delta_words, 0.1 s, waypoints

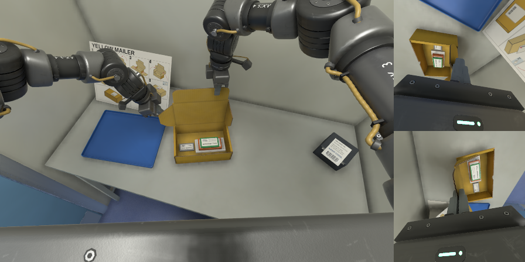R 75 538 508, 0 100 0, 8 0 -100, 2. L -146 628 479, 33 93 16, -8 -15 99, 0. Base. Camera 825, 0 85 53, 100 0 0

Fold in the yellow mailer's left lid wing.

R down 7 away 1 tipaway 1 close 2 L right 28 down 2 near 30 tipaway 12 tipleft 3 B500500500
